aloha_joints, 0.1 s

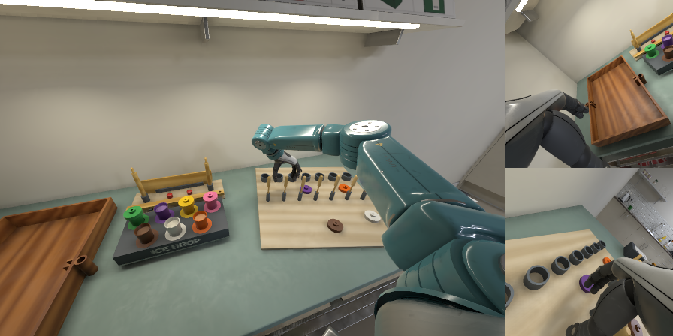R joints 108 53 -109 73 -109 102 -49, 533 -508 89, 0 1 -100, -39 -92 -1, 63, tips 15 8 125, 24 86 125, 6 85 126. L joints 37 87 20 126 92 -99 35, 389 391 316, 0 0 -100, -100 0 0, 96, tips 15 12 123, 21 -106 124, 4 -106 125. Torso joints 229. Base. Head -38 33. Camera 171 -55 503, 66 -52 -54, -62 -79 0
[0.640, 1.513, 0.349, 2.201, 1.612, -1.722, 0.618, 1.00, 0.015, 0.012, 0.123, 0.021, -0.106, 0.124, 0.004, -0.106, 0.125, 1.880, 0.933, -1.906, 1.280, -1.910, 1.787, -0.854, 0.65, 0.015, 0.008, 0.125, 0.024, 0.086, 0.125, 0.006, 0.085, 0.126, 0.229, 0.000, 0.000, 0.000, -0.664, 0.575]

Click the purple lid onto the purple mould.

[0.639, 1.513, 0.348, 2.202, 1.611, -1.722, 0.618, 1.00, 0.015, 0.012, 0.123, 0.021, -0.106, 0.124, 0.004, -0.106, 0.125, 1.851, 0.999, -1.914, 1.217, -1.901, 1.781, -0.825, 0.65, 0.015, 0.007, 0.124, 0.024, 0.085, 0.125, 0.006, 0.085, 0.126, 0.229, 0.000, 0.000, 0.000, -0.663, 0.575]
